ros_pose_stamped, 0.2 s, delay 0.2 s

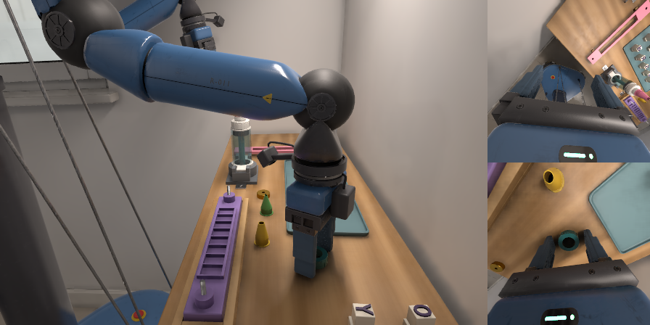R 389 -423 14, 0 0 -100, 82 57 0, 57. L 402 171 218, 18 -6 -98, 18 -98 10, 94. Base. Camera 170 -747 312, 31 88 -37, 93 -35 -5
right_pose: {position: {x: 0.3889, y: -0.4232, z: 0.0139}, orientation: {x: -0.463, y: -0.886, z: -0.002, w: 0.001}}
right_gripper: {position: 0.0569}
left_pose: {position: {x: 0.4017, y: 0.1708, z: 0.2180}, orientation: {x: 0.991, y: 0.095, z: 0.086, w: 0.041}}
left_gripper: {position: 0.0940}
base: {forward: 0.0000, left: 0.0000, turn_left: 0.000}

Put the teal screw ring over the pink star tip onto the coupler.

right_pose: {position: {x: 0.3891, y: -0.4233, z: 0.0131}, orientation: {x: -0.464, y: -0.886, z: -0.002, w: 0.000}}
right_gripper: {position: 0.0319}
left_pose: {position: {x: 0.4014, y: 0.1709, z: 0.2181}, orientation: {x: 0.991, y: 0.095, z: 0.086, w: 0.041}}
base: {forward: 0.0000, left: -0.0001, turn_left: 0.000}
